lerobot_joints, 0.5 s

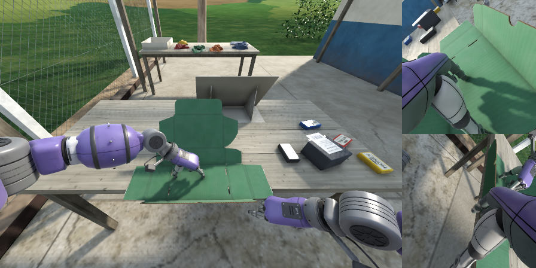R joints -5 78 -1 140 60 -40 -35, 309 -217 816, 26 -12 -96, 21 98 -7, 71, tips 15 -12 123, 15 104 124, 6 44 74, -10 40 66. L joints 100 40 -98 96 100 -42 -45, 461 44 794, 1 -1 -100, -1 100 -1, 68, tips 16 11 122, 15 -101 125, 6 -44 75, -10 -40 66. Torso joints 405. Base. Head 0 43. Camera 177 0 1290, 73 0 -68, 0 -100 0
{"right_j1.pos": -5.3, "right_j2.pos": 78.2, "right_j3.pos": -1.2, "right_j4.pos": 140.4, "right_j5.pos": 60.1, "right_j6.pos": -40.5, "right_j7.pos": -35.2, "right_grip.pos": 74, "right_thumb_x.pos": 15.1, "right_thumb_y.pos": -12.3, "right_thumb_z.pos": 123.0, "right_index_x.pos": 15.1, "right_index_y.pos": 104.4, "right_index_z.pos": 124.1, "right_middle_x.pos": 6.1, "right_middle_y.pos": 43.8, "right_middle_z.pos": 74.3, "right_ring_x.pos": -10.1, "right_ring_y.pos": 40.2, "right_ring_z.pos": 66.2, "left_j1.pos": 99.9, "left_j2.pos": 40.1, "left_j3.pos": -97.6, "left_j4.pos": 96.3, "left_j5.pos": 99.9, "left_j6.pos": -42.0, "left_j7.pos": -45.3, "left_grip.pos": 71, "left_thumb_x.pos": 15.8, "left_thumb_y.pos": 11.0, "left_thumb_z.pos": 122.1, "left_index_x.pos": 15.0, "left_index_y.pos": -101.1, "left_index_z.pos": 124.7, "left_middle_x.pos": 6.2, "left_middle_y.pos": -43.6, "left_middle_z.pos": 74.7, "left_ring_x.pos": -10.1, "left_ring_y.pos": -39.9, "left_ring_z.pos": 66.5, "t1.pos": 404.6, "forward.pos": 0.0, "left.pos": 0.0, "turn_left.pos": 0.0, "pan.pos": -0.1, "tilt.pos": 43.0}

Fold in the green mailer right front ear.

{"right_j1.pos": 13.0, "right_j2.pos": 74.2, "right_j3.pos": -12.4, "right_j4.pos": 130.8, "right_j5.pos": 78.0, "right_j6.pos": -42.0, "right_j7.pos": -51.6, "right_grip.pos": 74, "right_thumb_x.pos": 14.9, "right_thumb_y.pos": -12.0, "right_thumb_z.pos": 123.1, "right_index_x.pos": 15.2, "right_index_y.pos": 105.2, "right_index_z.pos": 124.1, "right_middle_x.pos": 6.2, "right_middle_y.pos": 43.7, "right_middle_z.pos": 74.9, "right_ring_x.pos": -10.1, "right_ring_y.pos": 40.3, "right_ring_z.pos": 66.2, "left_j1.pos": 99.4, "left_j2.pos": 39.9, "left_j3.pos": -98.0, "left_j4.pos": 95.6, "left_j5.pos": 99.6, "left_j6.pos": -42.0, "left_j7.pos": -45.5, "left_grip.pos": 55, "left_thumb_x.pos": 14.9, "left_thumb_y.pos": 6.8, "left_thumb_z.pos": 123.2, "left_index_x.pos": 16.1, "left_index_y.pos": -91.4, "left_index_z.pos": 126.8, "left_middle_x.pos": 6.2, "left_middle_y.pos": -43.6, "left_middle_z.pos": 74.6, "left_ring_x.pos": -10.1, "left_ring_y.pos": -39.9, "left_ring_z.pos": 66.4, "t1.pos": 404.7, "forward.pos": 0.1, "left.pos": 0.0, "turn_left.pos": 0.0, "pan.pos": -0.1, "tilt.pos": 43.0}
